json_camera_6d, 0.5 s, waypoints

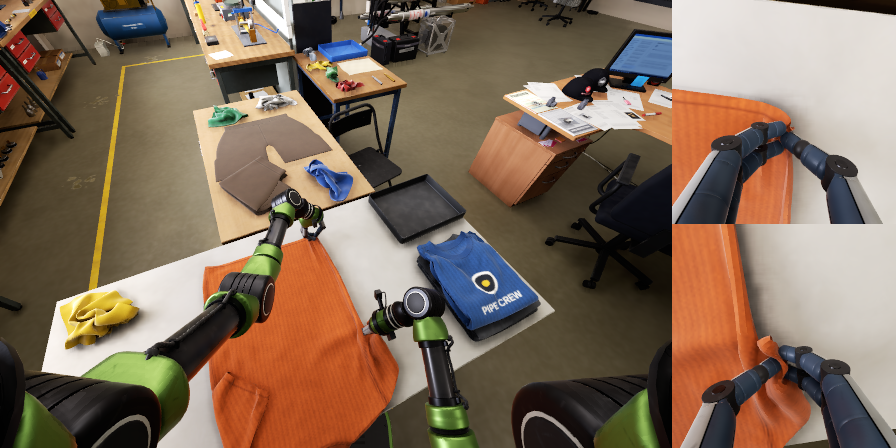R 124 317 775, -6 53 85, 96 -21 19, 0, tips 0 -10 144, 12 3 146, -12 3 146. L -85 44 1011, 3 61 79, 92 -33 22, 0, tips 0 5 145, 12 -6 146, -12 -6 146. Base. Head 0 52. Camera 866, 0 -62 -79
{"right": {"position": [0.124, 0.317, 0.775], "rotation": [-0.274, -0.826, 0.493, 0.960, -0.205, 0.190], "gripper": 0.000, "thumb": [0.000, -0.010, 0.144], "index": [0.012, 0.003, 0.146], "middle": [-0.012, 0.003, 0.146]}, "left": {"position": [-0.085, 0.044, 1.011], "rotation": [-0.401, -0.721, 0.565, 0.916, -0.334, 0.224], "gripper": 0.000, "thumb": [0.000, 0.005, 0.145], "index": [0.012, -0.006, 0.146], "middle": [-0.012, -0.006, 0.146]}, "base": [0.000, 0.000, 0.000], "head": [0.001, 0.902]}

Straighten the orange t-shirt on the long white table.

{"right": {"position": [0.096, 0.291, 0.722], "rotation": [-0.306, -0.886, 0.349, 0.949, -0.253, 0.190], "gripper": 0.000, "thumb": [0.000, 0.018, 0.127], "index": [0.012, -0.020, 0.132], "middle": [-0.012, -0.019, 0.133]}, "left": {"position": [-0.111, 0.037, 0.983], "rotation": [-0.429, -0.706, 0.564, 0.900, -0.388, 0.199], "gripper": 0.000, "thumb": [0.000, -0.025, 0.124], "index": [0.012, 0.016, 0.133], "middle": [-0.012, 0.016, 0.134]}, "base": [0.000, 0.000, 0.000], "head": [0.000, 0.903]}
